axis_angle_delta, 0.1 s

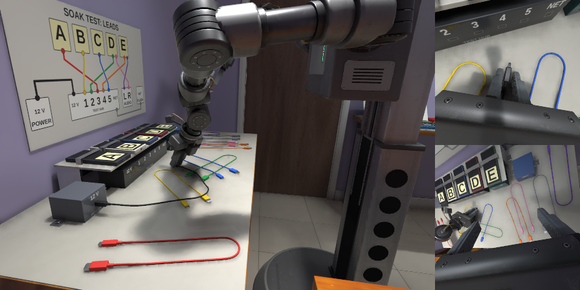R 509 -234 293, 39 29 -88, 0 -95 -31, 110. L 579 105 16, 44 -26 -86, -51 -86 0, 19. Base. Camera 314 873 321, 15 -95 -29, -99 -16 2

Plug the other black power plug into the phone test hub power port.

right position: 0.0 0.0 0.0
left position: 0.0 0.0 0.0; rotation: 0.30 -0.20 0.93 0.1; gripper: 0.0
base: 0.0 0.0 0.0
